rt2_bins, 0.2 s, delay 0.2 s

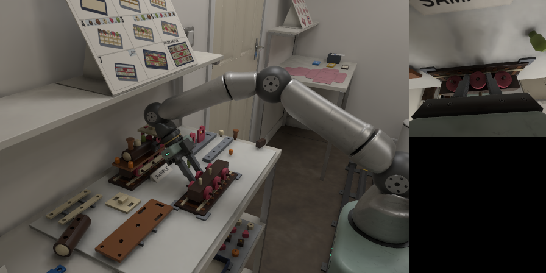R 567 71 48, -64 0 -76, -1 -100 1, 39. Base. Camera 165 837 591, 40 -81 -43, -89 -46 4

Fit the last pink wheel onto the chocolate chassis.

0 127 128 128 128 128 128 179 128 128 128
